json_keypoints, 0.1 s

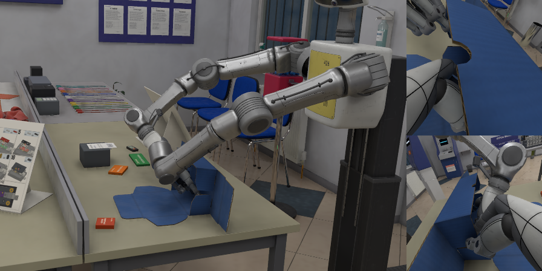R 599 -142 112, -71 11 -69, 15 99 0, 0, tips 17 40 134, 19 53 135, 7 48 68, -11 47 60. L 554 -31 31, -67 15 -72, -6 97 25, 69, tips 9 10 133, 17 -103 136, 7 -47 80, -11 -43 71. Base. Camera 984 1581 667, -26 -93 -25, -97 25 5
{"right": {"points": [684.9, -155.3, 195.2, 597.6, -152.1, 112.2, 600.6, -132.3, 112.3], "thumb": [16.8, 39.5, 133.5], "index": [19.5, 53.1, 135.1], "middle": [6.7, 48.2, 68.0], "ring": [-10.7, 47.0, 60.2]}, "left": {"points": [634.7, -48.4, 117.5, 551.0, 12.3, 42.0, 556.5, -73.7, 19.3], "thumb": [8.7, 10.2, 132.9], "index": [16.6, -103.0, 136.2], "middle": [6.6, -47.1, 80.2], "ring": [-11.0, -43.2, 70.9]}, "base": [0.0, 0.0, 0.000]}

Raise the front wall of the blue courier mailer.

{"right": {"points": [688.6, -155.1, 191.8, 601.4, -151.8, 108.7, 604.4, -132.0, 108.8], "thumb": [22.8, 54.5, 128.5], "index": [21.4, 35.2, 127.1], "middle": [6.7, 47.7, 68.3], "ring": [-10.7, 46.4, 60.4]}, "left": {"points": [640.7, -47.6, 119.1, 556.5, 14.8, 45.3, 562.3, -71.4, 20.5], "thumb": [8.4, 9.8, 133.1], "index": [13.6, -104.6, 135.5], "middle": [6.8, -46.9, 80.6], "ring": [-11.0, -43.2, 70.8]}, "base": [0.0, 0.1, 0.000]}
